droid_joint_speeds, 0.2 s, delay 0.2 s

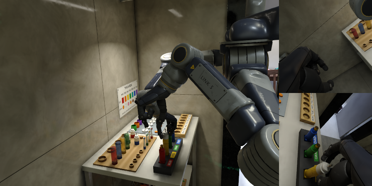R joints -10 83 -111 67 103 -103 -163, 373 -2 136, 0 0 -100, -50 -86 0, 35, tips 15 22 124, 24 71 125, 6 72 126, -10 40 66, -21 39 60. L joints 91 64 -68 140 64 -94 34, 342 278 303, 0 0 -100, -100 1 0, 14, tips 15 -27 124, 15 -67 126, 6 -44 74, -10 -40 66, -21 -39 60. Torso joints 682. Base. Camera 154 843 545, 36 -90 -23, -93 -36 -6

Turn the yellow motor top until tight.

[0.00, 0.00, 0.00, 0.00, 0.00, 0.00, 0.00, 0.74, 0.001, 0.024, 0.000, 0.000, -0.024, 0.000, 0.000, -0.030, 0.000, 0.000, 0.000, 0.000, 0.000, 0.000, 0.000, 0.00, 0.00, 0.00, 0.00, 0.00, 0.00, 0.00, 0.86, 0.000, 0.000, 0.000, 0.000, 0.000, 0.000, 0.000, 0.000, 0.000, 0.000, 0.000, 0.000, 0.000, 0.000, 0.000, 0.000, 0.000, 0.000, 0.00]
